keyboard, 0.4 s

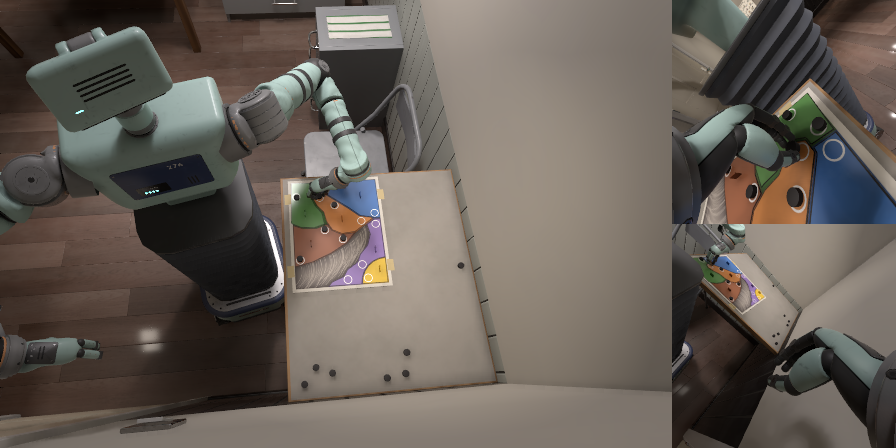R -438 778 40, 1 100 0, 100 -1 4, 15, tips 13 25 105, 18 53 105, 3 54 105. L -6 1105 531, -2 100 -1, 98 2 20, 13, tips 12 -26 105, 20 -52 105, 5 -52 105. Base. Camera 1137, 4 93 36, 100 -4 0

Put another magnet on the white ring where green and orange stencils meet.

R> x1 L> x3 thumb 0 3 1 index 1 -1 0 middle 0 -2 1
